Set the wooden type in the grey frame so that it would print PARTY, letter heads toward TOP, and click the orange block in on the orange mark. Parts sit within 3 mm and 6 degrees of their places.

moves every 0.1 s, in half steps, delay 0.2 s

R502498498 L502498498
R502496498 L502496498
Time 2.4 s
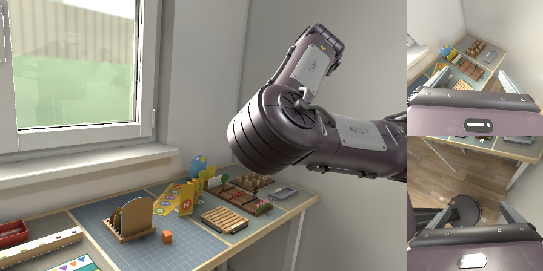C513 R673555439446584499528519594110e761477381 L557525447508562578597513479110e523514331

R502488498e498488502 L502488498e498488502
R502478498e498476502 L502476498e500476500
R502468498e498466502 L502466498e500466500
R502458498e498462502 L502458498e499462504
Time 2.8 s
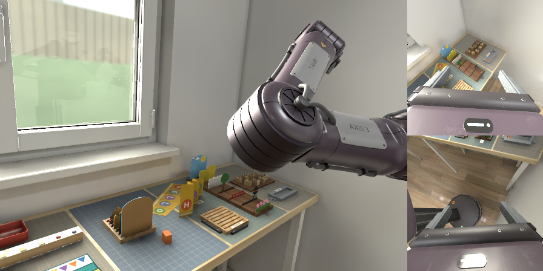C513 R673553439446584499528519594110e761474381 L557522447508562578597513479110e523512331

R502448498e500458498 L502450498e496460509
R502450498e500458498 L502450498e496460509
R502458498e498458502 L502456498e499460504
R502458498e498458502 L502458498e498458502
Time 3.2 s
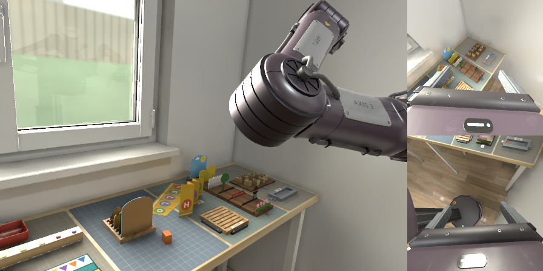C513 R673542439446584499528519594110e761466380 L557512447509562578597513479110e523503332

R502458498e498458502 L502456498e498458502
R502460498e498460502 L502460498e500458500
R502460498e498460502 L502460498e500460502
R502462498e498460502 L501460496e500462502
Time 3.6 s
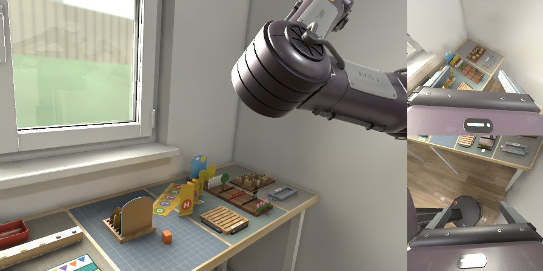C513 R673533439446584499528519594110e761457380 L557503447509562578597513479110e523494332

R500460498e498460502 L502458498e498462502
R502462498e498462502 L502462498e498462502
R502464498e501462504 L502464498e500462500
R502460498e500460502 L502460498e498460502
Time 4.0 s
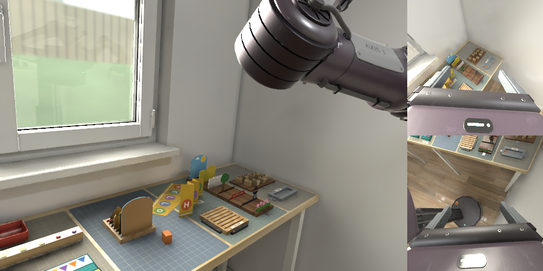C513 R673525439446584499528519594110e761448380 L557494447508562578597513479110e523485332

R502458498e498458502 L502458498e498460502
R502458498e498458502 L501458496e498460502
R502458498e498458502 L501456496e498458502
R502460498e498458502 L502458498e500458502
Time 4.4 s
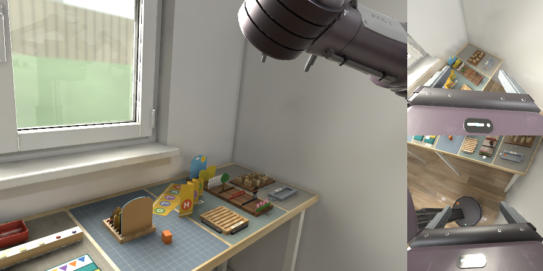C513 R673516439446584499528519594110e761439380 L557486447508562578597513479110e523476332

R502460498e498460502 L502460498e498458502
R502464498e499460504 L502464498e500460500
R502474498e499462506 L502472498e503462493
R501486496e499476506 L502484498e501476496
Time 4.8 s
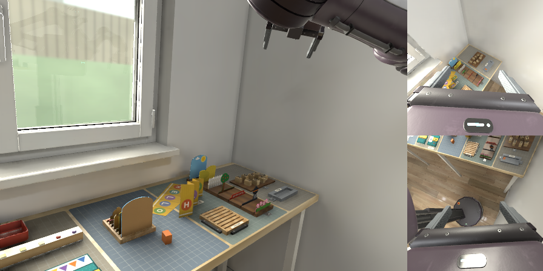C513 R673507440446584499528519594110e761430381 L557477447508562578597513479110e523467332

hold
hold
hold
hold
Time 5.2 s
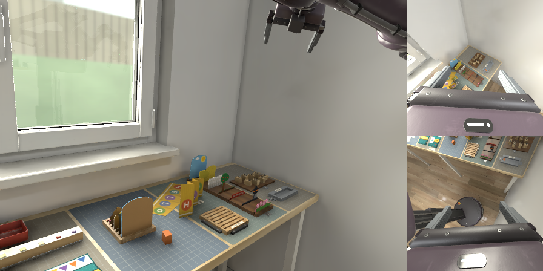C513 R672506439446584499528520594110e761427381 L557475447508562578597513479110e523464331

hold
L499502492
L490510488498498498500
L473530475495494497500
R502498498 L458548463493492497500
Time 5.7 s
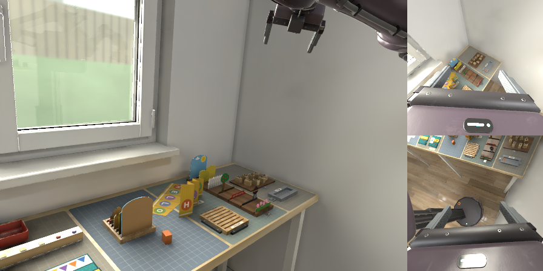C513 R672506439446584499528519594110e761427381 L556476446508562578597513479110e524464329

L446562453491490496500
L439568448491490496500
L439570448491490496500
L439570448489488496500e537514458
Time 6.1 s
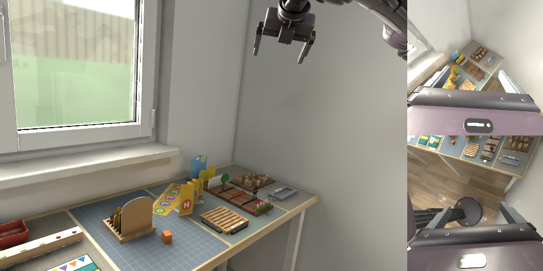C513 R673505439446584499528519594110e761427381 L546488438505566575598509485110e533466314

L438570451489488496500e525530469
L438572451491488496500e528530474
L439572448489486496500
L439570446489486498500
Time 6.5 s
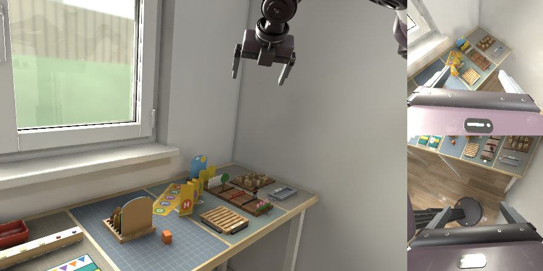C513 R673505439446584499528519594110e761427381 L532504428502571570600505493110e541472306

L439570446491488498500
L439570448491488498500
L440570450491486498500e509504492
Re500500500 L440570450491486498500e504494497
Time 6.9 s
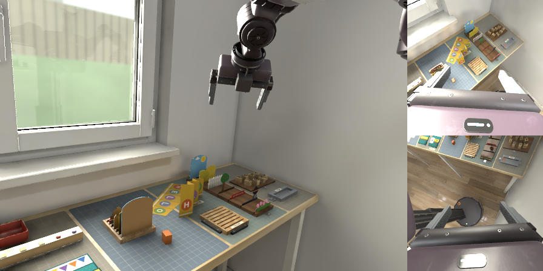C513 R673505439446584499528519594110e761427381 L518520416497576565600502502110e546471301

L440570452491488498500
L446570453491488498500
L463568466494490499500
L477568478496494501500
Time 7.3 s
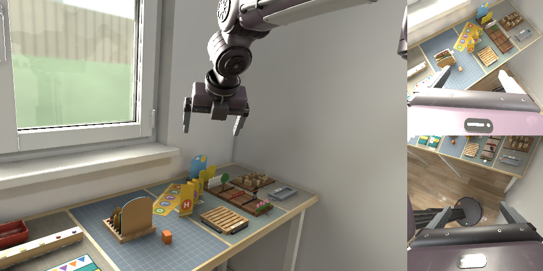C513 R672505439446584499528519594110e761427381 L504537406493580559599500512110e547470301

L490566490
L500568498e482496512
L504568499e475480521
L504568497e471480528
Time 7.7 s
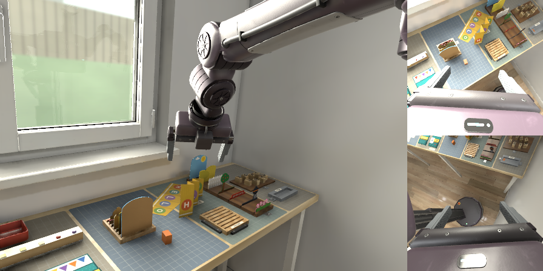C513 R672505439446584499528519594110e761427381 L499553402491582557599500516110e543471304

L502568498e474502523
L501568496e477518521
L502562498e479524520
L502552498e483524516
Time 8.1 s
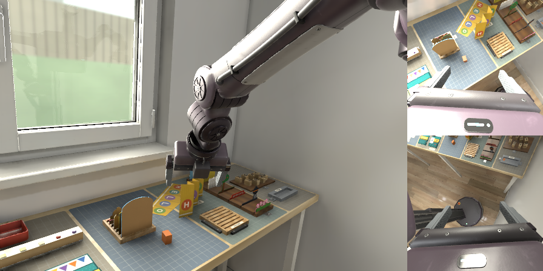C513 R672505439446584499528519594110e761427381 L499569402491582557599500516110e538471309

L504532499
L504516499
hold
hold
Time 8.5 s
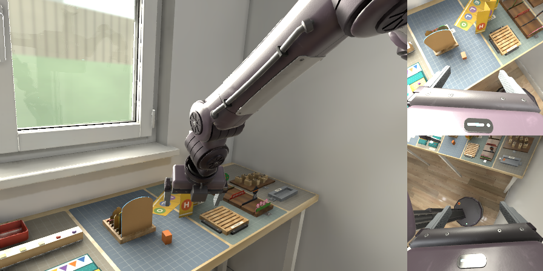C513 R672505439446584499528519594110e761427381 L499579402491582557599500516110e535474312

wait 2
L502498498
L501496496
L503496495
hold
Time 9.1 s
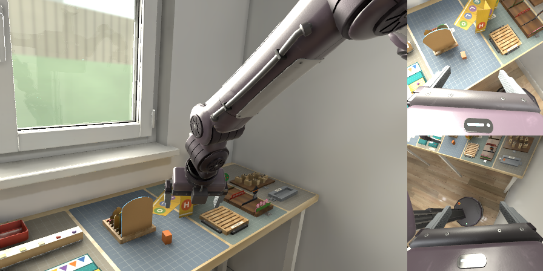C513 R672505439446584499528519594110e761427381 L499579402491582557599500516110e535474312

hold
hold
B500501498
B500504491
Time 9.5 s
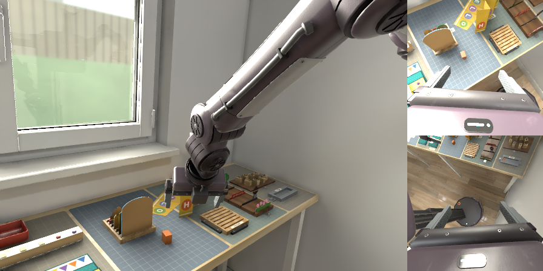C513 R672505439446584499528519594110e761427381 L500579402491582557599500516110e535474311

B501509481
B502515471
B503519462
B503523453
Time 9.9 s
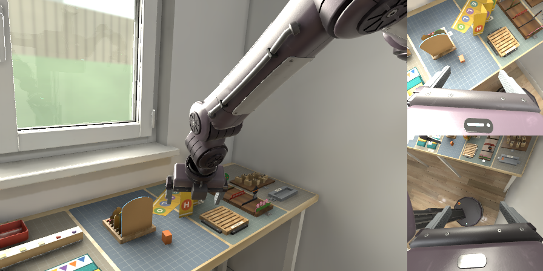C513 R675505438446584502533519592110e759427376 L500579410494582557599500511110e530474318

B504526445
B505530439
B505532433
B505534428
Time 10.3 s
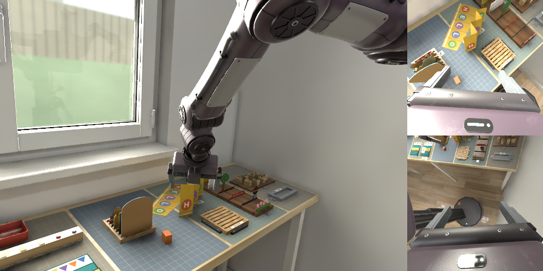C513 R677505434447584511548519585110e751427359 L500579436503582557600500494110e515474340

B506536424
B507537423
B507538422
B507538422
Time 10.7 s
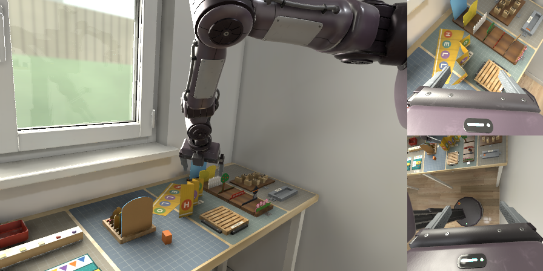C513 R681505428451584522566519572110e735427338 L509579470516582555596500471110e502474373

B506537424
B506535427
B505533431
B505530436
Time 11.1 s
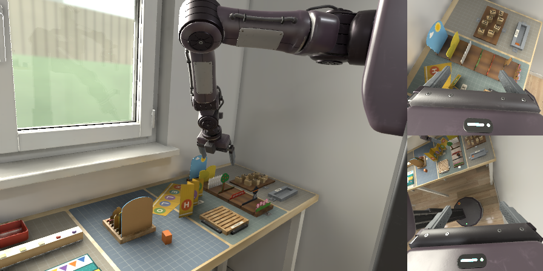C513 R683505422458584533582519555110e715427321 L526579503529582549586500449110e496474410

B504527442
B504524449
B503520458
B502516468
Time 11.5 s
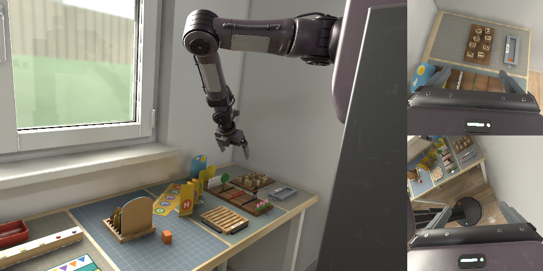C513 R684505416465584540590519539110e697427311 L544579524537582543576500435110e498474438

B501511477
B501507486
hold
hold
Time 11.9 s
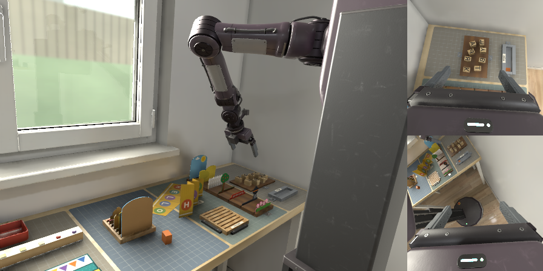C513 R684505414468584543593519532110e688427308 L553579532541582540570500429110e500474450

L502498502496498501460 B500500500
L508500509491494504460
L514502522483488507460
L520502533476482511500
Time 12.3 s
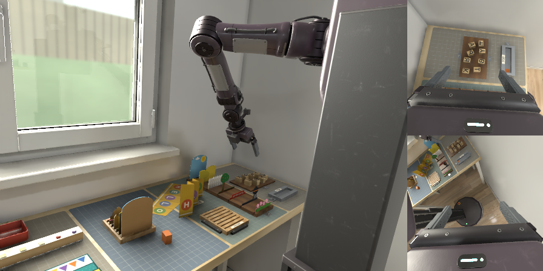C513 R684505413468584543593519532110e688427308 L554579533539584538572499430110e501474453

L523502534472480513460
L525504534472480515460
L522514532473478517467
L522528532475478517500
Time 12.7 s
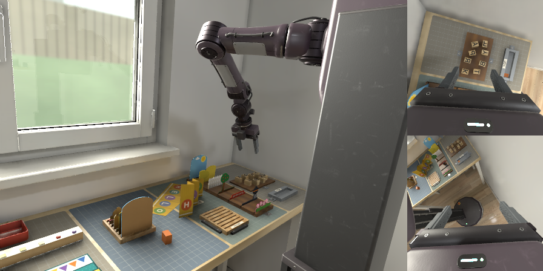C513 R684505414468584543593519532110e688427308 L559580541526593525581493442057e508474470

L525556534475478517500
L523582534477476519500
L521592535479478518500
L520590529483480517500e635540578
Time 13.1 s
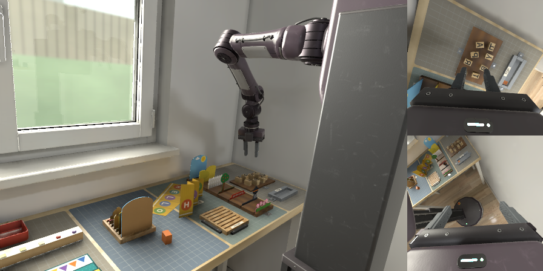C513 R684505414468584543593519531110e688427308 L564593549510599509591495459038e527476493

L515566515490486512500
L509540502495494505500
L500514500
hold
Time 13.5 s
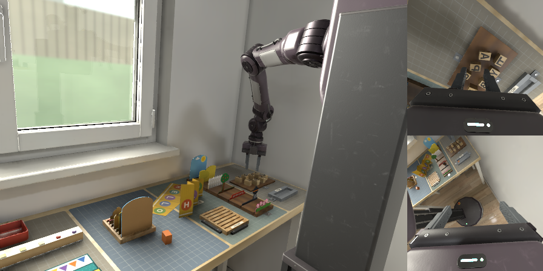C513 R685506414468584543593520532110e688427308 L568608554500600500595500469038e548484504

hold
hold
hold
hold
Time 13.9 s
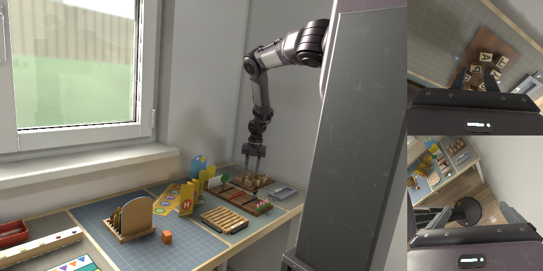C513 R684505414468584543593519532110e688427308 L567609554500600500595500469038e549484504

L502496498
hold
hold
hold
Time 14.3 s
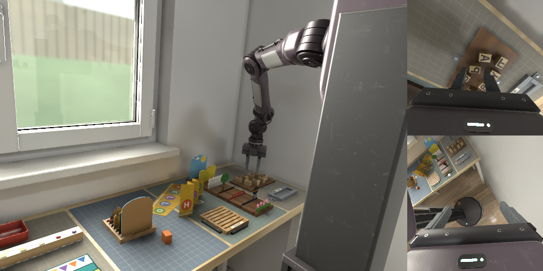C513 R684505414468584543593519532110e688427308 L568609554500600500595500469038e549484504

hold
L502502498
L502510498
L500520498
L499526496
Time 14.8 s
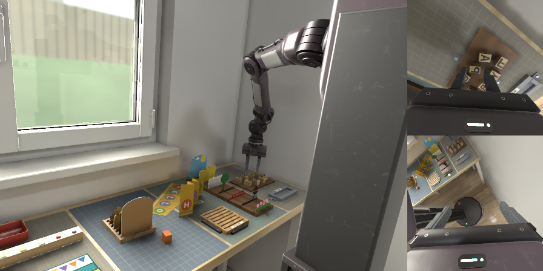C513 R684505414468584543593519532110e688427308 L568610554500600500595500469038e550485504

L501522496
L500512498
L500504498
hold
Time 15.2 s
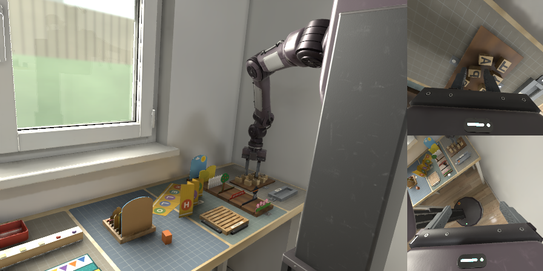C513 R684505414468584543593519532110e688427308 L568615554500600500595500469038e553488505

hold
L499498496500500500478
hold
L500498498
hold
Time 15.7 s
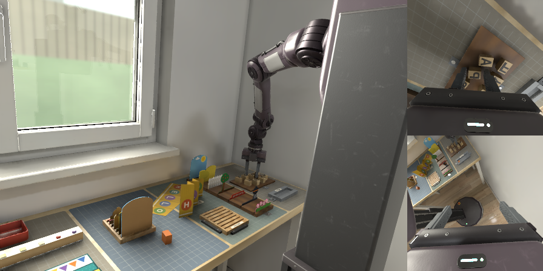C513 R684505414468584543593519532110e688427308 L568615554500600500595500469038e553489505

hold
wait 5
L497498496
hold
hold
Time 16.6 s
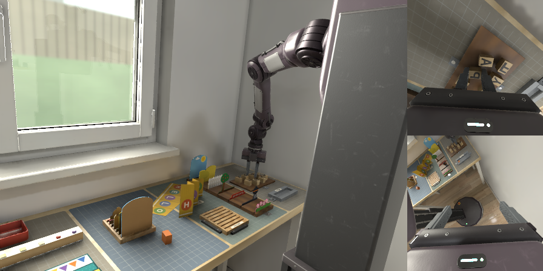C513 R684505414468584543593519532110e688427308 L568615554500600500595500469027e553489505

hold
L499484496
L499470496
L502458498500498500500
L505456495500490500500
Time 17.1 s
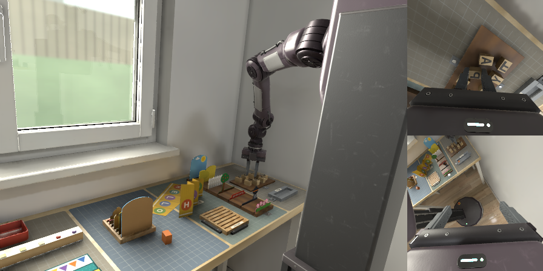C513 R684505414468584543593519532110e688427308 L568612554500600500595500469027e551486504

L519470484500462500500
L532488474500434500500
L541496468500414502500
L548498464500404502500
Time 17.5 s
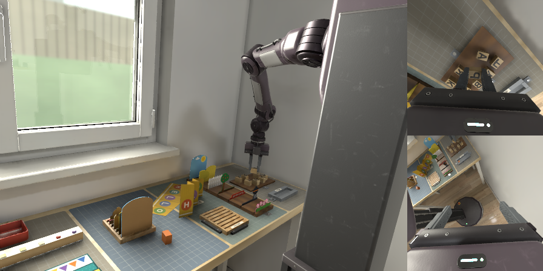C513 R684505414468584543593519532110e688427308 L571606551500600500600500497027e547483503

L550498462500400500500
L548498462500398500500
L546498463500398500500
L548498462500400500500
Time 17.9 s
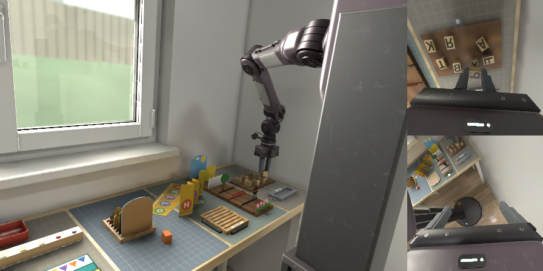C513 R684505414468584543593519532110e688427308 L582606544499600500575500566027e546484503

L550498462500400500500
L550498462500398500500
L548498462500398500500
L548500462500398500500
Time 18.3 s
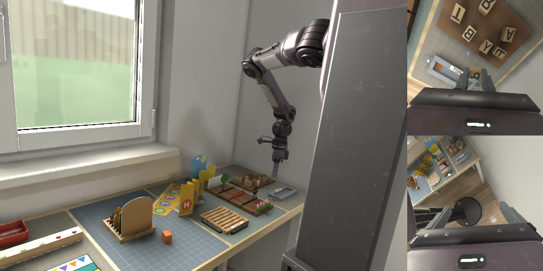C513 R684505414468584543593519532110e688427308 L593606536499600500507500600027e548487503

L544506465500404500500e525514505
L539510468500416500500
L528510478502444500500
L512510488500472500500
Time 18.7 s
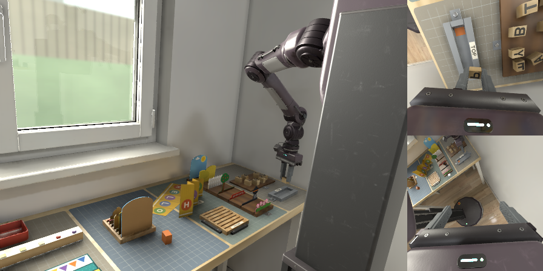C513 R684505414468584543593519532110e688427308 L603608529500600500440500580027e552490504

L503504495500488498500
hold
hold
hold
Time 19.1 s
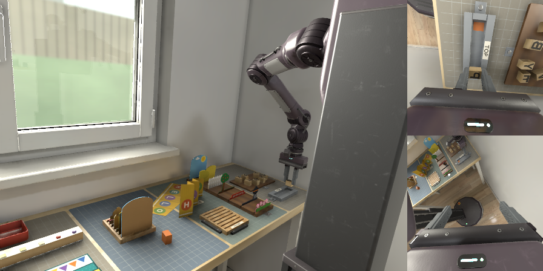C513 R684505414468584543593519532110e688427308 L605609527500600500430500571027e553491504

L500506500
L502516500
L502518498
L500516498502500502500
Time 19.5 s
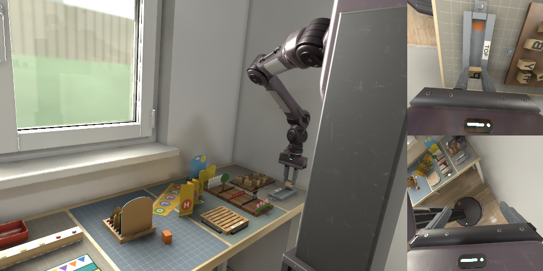C513 R684505414468584543593519532110e688427308 L605611528500600499430501571027e554492504

L500514498
L502514498
L502510500
L500508500
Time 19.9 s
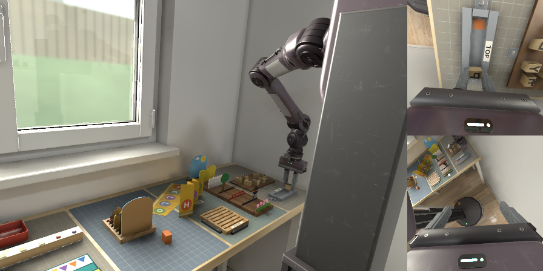C513 R684505414468584543593519532110e688427308 L605615528500600500430500571027e556494504

L500504500
hold
hold
L500498500500500500512
hold
